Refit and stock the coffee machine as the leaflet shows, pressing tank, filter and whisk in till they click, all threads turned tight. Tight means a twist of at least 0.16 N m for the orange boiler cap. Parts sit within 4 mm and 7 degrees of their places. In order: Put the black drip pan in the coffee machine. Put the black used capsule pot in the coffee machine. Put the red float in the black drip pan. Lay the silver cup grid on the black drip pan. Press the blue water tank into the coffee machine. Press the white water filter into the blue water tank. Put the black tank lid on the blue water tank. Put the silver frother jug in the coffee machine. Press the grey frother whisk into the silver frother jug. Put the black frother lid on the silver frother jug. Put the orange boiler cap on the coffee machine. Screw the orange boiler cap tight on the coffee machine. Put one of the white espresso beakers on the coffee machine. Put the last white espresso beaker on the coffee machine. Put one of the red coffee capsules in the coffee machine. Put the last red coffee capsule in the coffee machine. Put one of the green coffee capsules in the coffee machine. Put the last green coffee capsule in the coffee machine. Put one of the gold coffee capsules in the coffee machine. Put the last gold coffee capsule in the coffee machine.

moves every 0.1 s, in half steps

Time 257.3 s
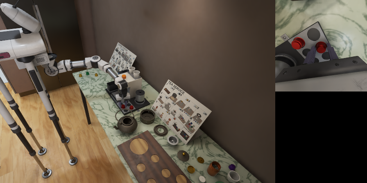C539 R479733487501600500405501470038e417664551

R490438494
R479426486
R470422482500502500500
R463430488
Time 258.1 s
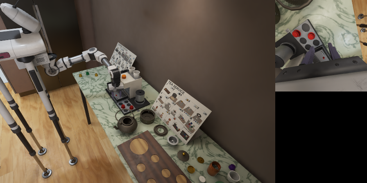C539 R465709491501600502404502473046e410649563

R430490601505510503500
R431498607507514503500
R432502611507516505500
R434506612509516504500
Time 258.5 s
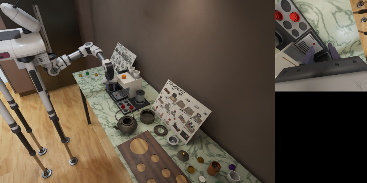C539 R452708510501600506402502481046e397645582

R437508614509516502500
R439508613511518502500e416500575
R443506615511520502500
R447508616511520502500
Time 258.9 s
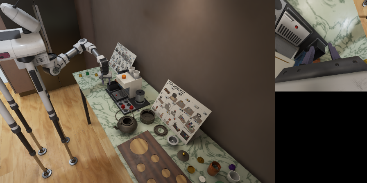C539 R437709537501599514400502496046e379645599

R452508619511520502500
R454508620511520502500
R459506621512520499500
R463506623512520499500
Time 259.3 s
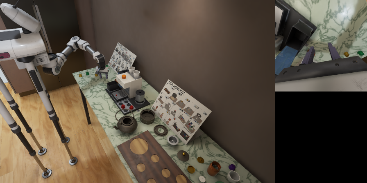C539 R427711563504598521401501511046e358644609

R467506624512520499500
R471508623512520497500
R476508624512520497500
R480506625510518498500
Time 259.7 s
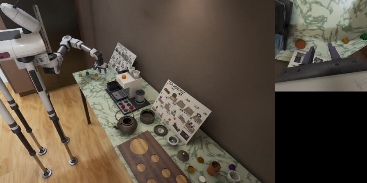C539 R421712589508595529403501526046e337645614

R484506626509516496500
R486508626509516496500
R490508627509516496500
R492506626507514496500
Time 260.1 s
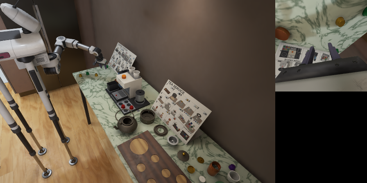C539 R418714616514593533407501537046e322648615

R494506626508512498500e464522502
R494508626506510499500e476526503
R494512626505508497500
R494516622503506497500
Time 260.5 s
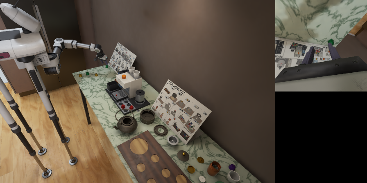C539 R416715643518592535410501544046e316653615

R493524612
R496532597502502500500
R498536566
R500536537
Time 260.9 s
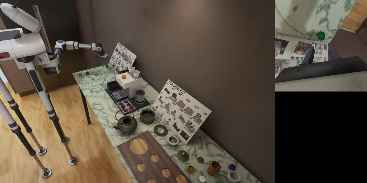C539 R415722664519591536411500546046e318659616

R501526514
R501516504
hold
R502502500
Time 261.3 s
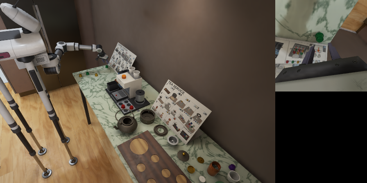C539 R415726666519591536411501546046e319661617

hold
hold
hold
R502514500
R504528499
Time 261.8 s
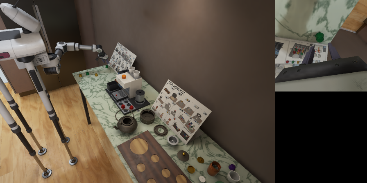C539 R415726666519591536411501546046e319662617

R504540499502500500500
R502544500
R500538500
R500528500
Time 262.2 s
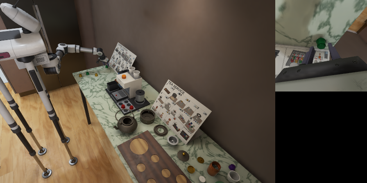C539 R416735666519591537411500546046e320666617

R500518500
R500512500
hold
hold
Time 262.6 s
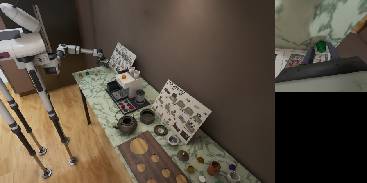C539 R416738666519591537411500546046e320668617

hold
R500500500500498500479
hold
R500500500500500500500
